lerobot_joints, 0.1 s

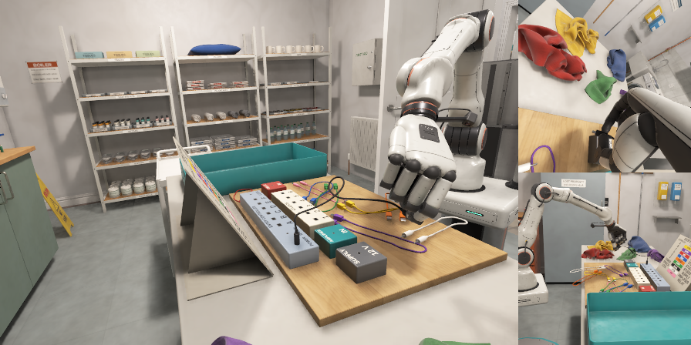R joints -11 15 98 7 35 -61, 703 150 129, 19 -22 -96, 70 71 -3, 0, tips 25 52 155, 26 77 157, 9 64 89, -15 61 80, -31 60 72. Torso joints 390. Base. Camera 1209 407 388, -53 -80 -29, -82 57 -6
{"j1.pos": -10.6, "j2.pos": 15.2, "j3.pos": 97.5, "j4.pos": 7.3, "j5.pos": 35.3, "j6.pos": -61.3, "grip.pos": 0, "thumb_x.pos": 25.2, "thumb_y.pos": 51.6, "thumb_z.pos": 154.9, "index_x.pos": 26.2, "index_y.pos": 76.7, "index_z.pos": 156.8, "middle_x.pos": 9.5, "middle_y.pos": 64.2, "middle_z.pos": 89.2, "ring_x.pos": -14.7, "ring_y.pos": 60.6, "ring_z.pos": 79.6, "little_x.pos": -31.4, "little_y.pos": 59.6, "little_z.pos": 72.0, "t1.pos": 390.0, "forward.pos": 0.0, "left.pos": 0.0, "turn_left.pos": 0.0}

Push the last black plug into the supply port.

{"j1.pos": -12.8, "j2.pos": 13.0, "j3.pos": 102.1, "j4.pos": -3.7, "j5.pos": 21.6, "j6.pos": -51.7, "grip.pos": 0, "thumb_x.pos": 27.7, "thumb_y.pos": 73.6, "thumb_z.pos": 142.8, "index_x.pos": 31.1, "index_y.pos": 55.9, "index_z.pos": 143.6, "middle_x.pos": 9.4, "middle_y.pos": 64.2, "middle_z.pos": 89.4, "ring_x.pos": -14.6, "ring_y.pos": 60.7, "ring_z.pos": 79.4, "little_x.pos": -30.8, "little_y.pos": 59.6, "little_z.pos": 71.9, "t1.pos": 390.0, "forward.pos": 0.0, "left.pos": 0.0, "turn_left.pos": 0.0}
